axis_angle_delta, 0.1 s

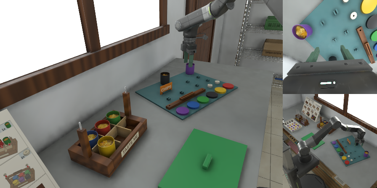R 675 -298 127, 0 1 -100, -64 77 1, 72. Base. Camera 299 759 526, 50 -73 -48, -84 -54 -5

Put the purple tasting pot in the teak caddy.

position: 1.4 -6.3 -0.8; rotation: -0.86 -0.49 -0.16 0.3
base: 0.0 0.0 0.0
